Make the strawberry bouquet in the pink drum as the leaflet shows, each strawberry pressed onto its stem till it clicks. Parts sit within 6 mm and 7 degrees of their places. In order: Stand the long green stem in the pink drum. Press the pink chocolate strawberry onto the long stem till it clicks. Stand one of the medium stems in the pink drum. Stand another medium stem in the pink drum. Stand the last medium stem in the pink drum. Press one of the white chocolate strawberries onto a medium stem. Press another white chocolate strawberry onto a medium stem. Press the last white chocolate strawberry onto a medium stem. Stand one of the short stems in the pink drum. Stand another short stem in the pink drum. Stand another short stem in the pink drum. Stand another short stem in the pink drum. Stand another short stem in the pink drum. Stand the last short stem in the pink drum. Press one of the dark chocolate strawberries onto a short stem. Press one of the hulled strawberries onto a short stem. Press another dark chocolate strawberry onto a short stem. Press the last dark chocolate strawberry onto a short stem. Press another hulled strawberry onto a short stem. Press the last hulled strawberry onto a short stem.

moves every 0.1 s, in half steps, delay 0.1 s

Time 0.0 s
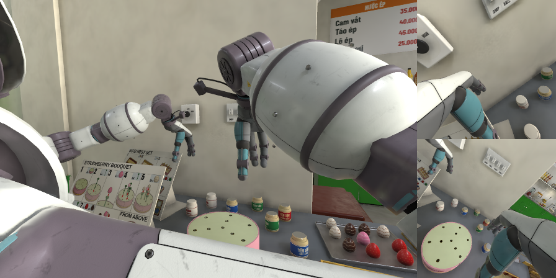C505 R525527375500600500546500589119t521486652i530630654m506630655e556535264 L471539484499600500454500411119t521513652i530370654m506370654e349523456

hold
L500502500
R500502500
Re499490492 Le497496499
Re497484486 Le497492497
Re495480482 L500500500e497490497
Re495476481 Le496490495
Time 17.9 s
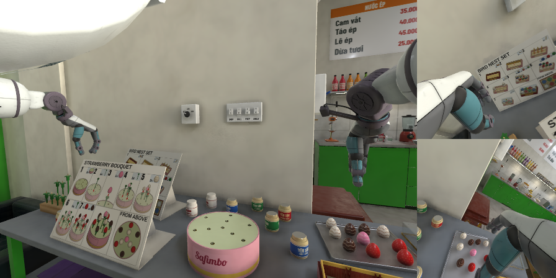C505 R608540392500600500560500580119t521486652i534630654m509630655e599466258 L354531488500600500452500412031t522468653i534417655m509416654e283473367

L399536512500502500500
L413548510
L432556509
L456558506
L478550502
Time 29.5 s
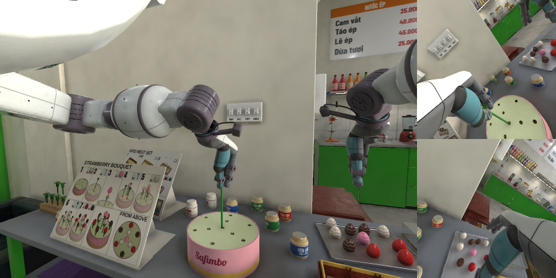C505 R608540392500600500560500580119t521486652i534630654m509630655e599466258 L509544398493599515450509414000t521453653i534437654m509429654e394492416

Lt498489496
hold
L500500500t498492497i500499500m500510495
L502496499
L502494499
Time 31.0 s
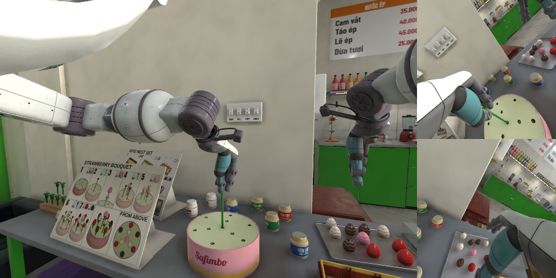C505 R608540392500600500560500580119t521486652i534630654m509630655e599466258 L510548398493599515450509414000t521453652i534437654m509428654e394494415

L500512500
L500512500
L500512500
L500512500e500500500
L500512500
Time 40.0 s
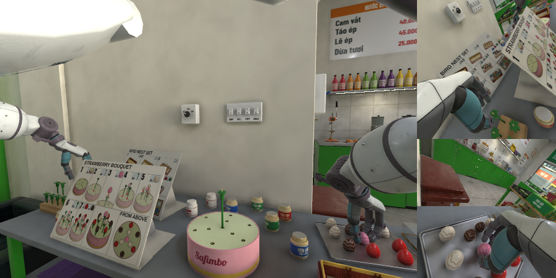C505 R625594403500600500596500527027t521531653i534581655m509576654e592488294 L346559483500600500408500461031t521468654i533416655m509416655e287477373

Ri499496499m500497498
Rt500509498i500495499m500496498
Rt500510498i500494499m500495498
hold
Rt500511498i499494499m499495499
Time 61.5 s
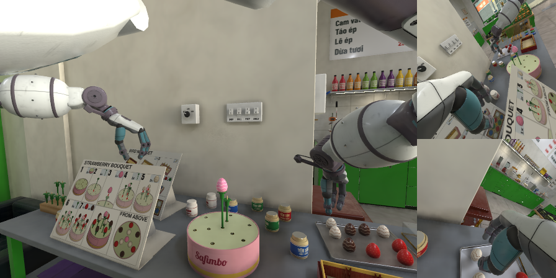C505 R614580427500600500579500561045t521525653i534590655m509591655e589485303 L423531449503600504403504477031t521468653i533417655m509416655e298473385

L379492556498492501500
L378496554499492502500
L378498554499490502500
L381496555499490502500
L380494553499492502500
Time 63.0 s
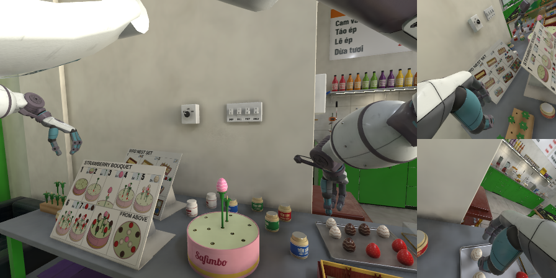C505 R614580427500600500579500561045t521525653i534590655m509591655e589485303 L327533491502600500411501454031t521468653i533417655m509416655e286472372

L461602517499494504500e518528520
L484596511501496504500e514526513
L497576503
L499562498501498502500
L502532499
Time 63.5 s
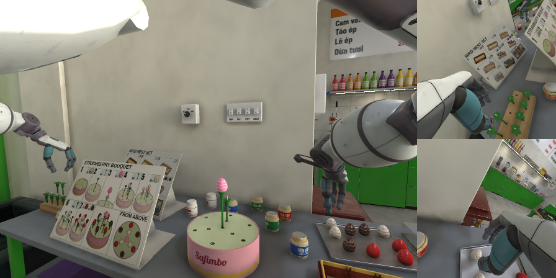C505 R614580427500600500579500561045t521525653i534590655m509591655e589484304 L317555496501600500413500450031t521468653i533417655m509416655e291478377

L502510499
hold
hold
L502518501
L502534501
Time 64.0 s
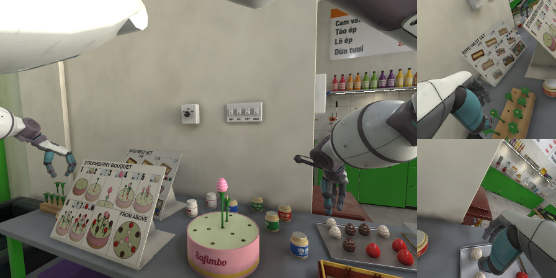C505 R614580427500600500579500561045t521525653i534590655m509591655e589485304 L317559495500600500414500449031t521468653i533417655m509416655e291479377

L502548501
L502550501t500499500i500502500m500502500
L500546500t500496500i500505500m500505500
L500534500i500505500m500505500
L500518500t500496500i500506500m500505500
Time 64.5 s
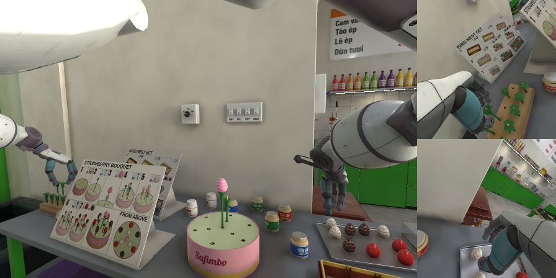C505 R614580427500600500579500561045t521525653i534590655m509591655e589485304 L318571496500600500414500449028t522467653i534418655m509418655e294484379

L502510499t500496500i500506500m500505500
L500504500i500506500m500505500
Lt500496500i500506500m500505500
Lt500496500i500506500m500505500
Lt500496500i500506500m500505500
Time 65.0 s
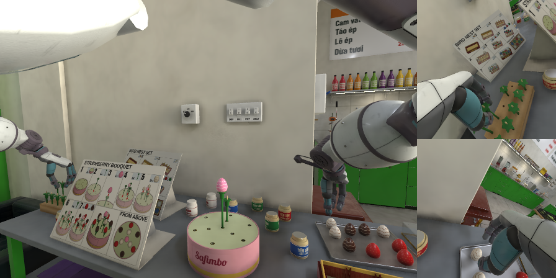C505 R614580427500600500579500561045t521525653i534590655m509591655e589485304 L318573496500600500414500449014t522461653i534427655m509426655e295485380

Lt499496500i500506500m500505500
Lt499496500m500505500
Lt499500500i500502499m500501500
Lt501493498i499504498m500503498
Lt502486495i498507497m499505496
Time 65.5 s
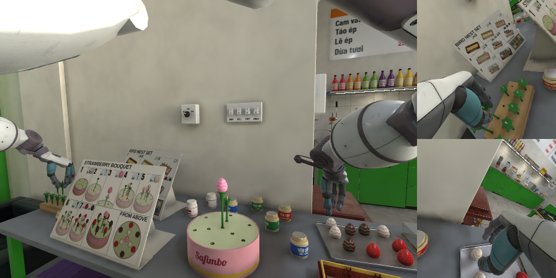C505 R614580427500600500579500561045t521525653i534590655m509591655e589485304 L318573496500600500414500449006t521459654i534434655m509431655e294485380

Lt503481494i498508497m499508496
L500498500t502484494
L500484500t502485495i498508497
L500468500m500508496
L500450500
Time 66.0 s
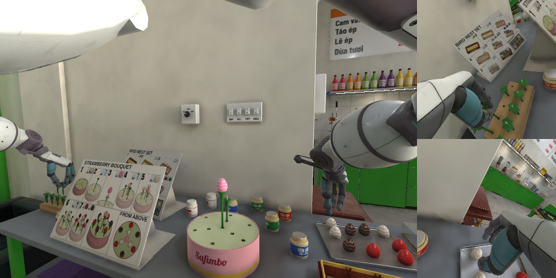C505 R614580427500600500579500561045t521525653i534590655m509591655e589485304 L318572496500600500414500449001t522454652i534435654m509431654e294485379

L499438498e488470493
L499428498
L500420500
L502410499
L500394500
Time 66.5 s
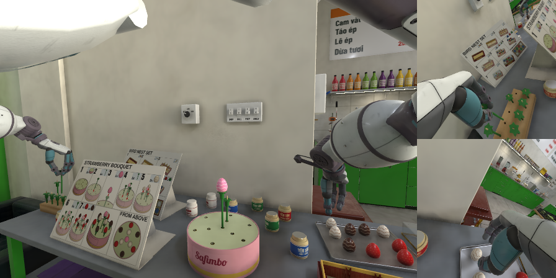C505 R614580427500600500579500561045t521525653i534590655m509591655e589485304 L318556495500600500414500449000t522455652i533436654m509432654e291478377

L500388500
L503388497501500498500
L518388491e487468489
L538392481
L567406464
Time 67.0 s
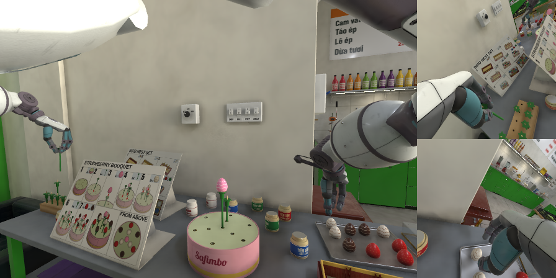C505 R614580427500600500579500561045t521525653i534590655m509591655e589485304 L319527495501600501414501449000t522455652i533436654m509432654e287471373

L592424451
L612448441500502500500
L623466435
L630480431t500486496i499506498
L632488431501500498500
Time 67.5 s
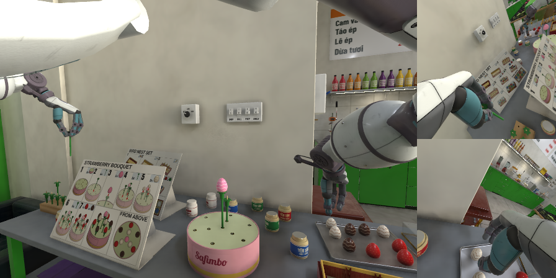C505 R614580427500600500579500561045t521525653i534590655m509591655e589485303 L347509480500600502414501450000t522455652i533436654m509432654e281467365

L634494430e496492495
L632494431
L632492431
L633496428499500498500
L634494430
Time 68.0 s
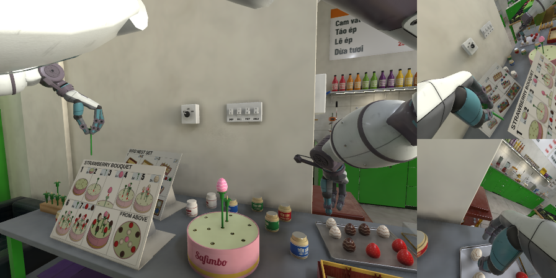C505 R614580427500600500579500561045t521525653i534590655m509591655e589485303 L382507461500600503414501449000t522454652i534436654m509431654e283466368

L632492431501500498500
L632494431e534496544
L631492429e545492554
L632490431e556496563
L632494431e566498568
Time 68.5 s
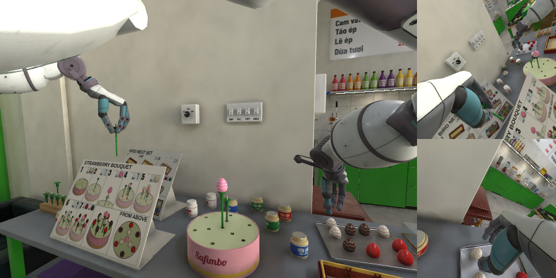C505 R614580427500600500579500561045t521525653i534590655m509591655e589484304 L413504445501600504414502449000t522454652i534436654m509431654e290466377

L632496431502502499500e572496571
L631492429e586494573
L631494427e594494575
L633490428501500498500e607492573
L634492430e619492572
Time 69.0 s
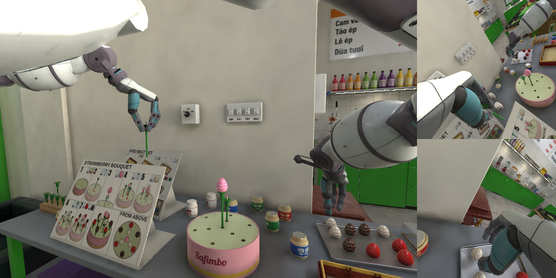C505 R614580427500600500579500561045t521525653i534590655m509591655e589485304 L452503424501600505414503450000t522454652i534436654m509431654e318464401

L632492431e628490567
L631494429e636488561
L631492429e644486550
L631502429502500499500e647490541
L628514430e649498532
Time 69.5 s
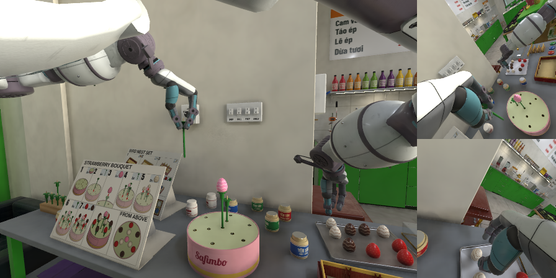C505 R614580427500600500579500561045t521525653i534590655m509591655e589485303 L483501408501600505414503449000t522454652i534436654m509431654e347461414

L620540434e640516522
L607566444501500498500e624532512
L578596459503500497500e588550504
L547620474e554570499
L521630488e524580497
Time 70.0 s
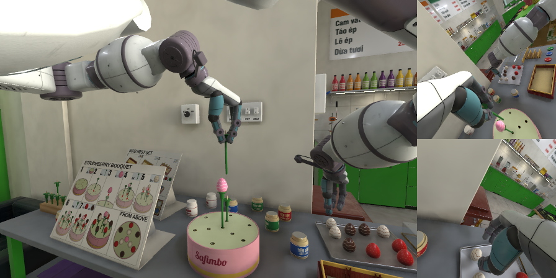C505 R614580427500600500579500561045t521525653i534590655m509591655e589485304 L513514392501600507414504449000t522454652i534436654m509431654e381466419

L506630498e505580494
L498618501e496574493
L496600501502502499500e493560492
L496574501e493546492
L498552501502500499500e496532493
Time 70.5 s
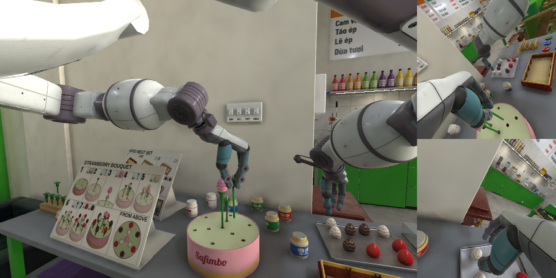C505 R614580427500600500579500561045t521525653i534590655m509591655e589485303 L516547390501600508414505450000t522454652i534436654m509431654e384487417

L499526502
L498510501
hold
L500500500
hold
